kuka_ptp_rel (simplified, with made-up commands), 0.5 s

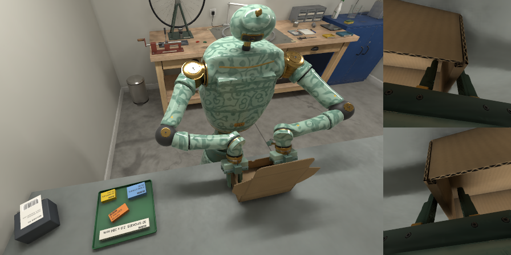R joints 69 35 -93 117 66 -100 116, 446 -117 42, 45 -1 -89, -3 100 -3, 41. L joints 70 36 -98 119 64 -102 123, 437 132 36, 48 6 -88, -1 100 6, 36. Torso joints 373. Base. Camera 808 -357 824, -69 9 -72, 16 99 -3

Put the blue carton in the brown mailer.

R: PTP_REL {A1 12.14, A2 9.54, A3 5.79, A4 9.05, A5 28.31, A6 -6.39, A7 -0.69}
R: GRIP(53.6)
L: PTP_REL {A1 9.41, A2 4.26, A3 5.30, A4 7.52, A5 24.78, A6 -6.66, A7 3.61}
L: GRIP(39.7)
